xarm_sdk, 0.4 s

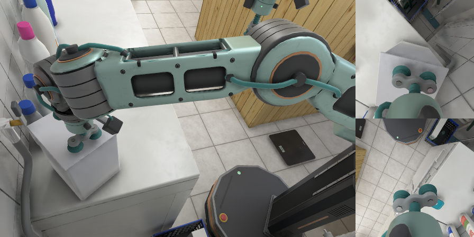R 459 4 361, 0 0 -100, 0 100 0, 40. L 673 480 237, 0 -1 -100, 26 97 -1, 40. Camera 427 666 698, 16 -60 -78, -88 -44 15
right.set_servo_cartesian([458.9, 4.1, 361.2, 179.9, -0.1, 180.0])
right.set_gripper_position(850)
left.set_servo_cartesian([672.5, 480.5, 236.9, -179.4, 0.2, 165.2])
left.set_gripper_position(850)

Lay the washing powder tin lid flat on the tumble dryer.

right.set_servo_cartesian([458.7, 4.7, 361.4, 179.9, -0.1, 180.0])
left.set_servo_cartesian([672.6, 478.6, 212.7, -179.4, 0.3, 165.1])
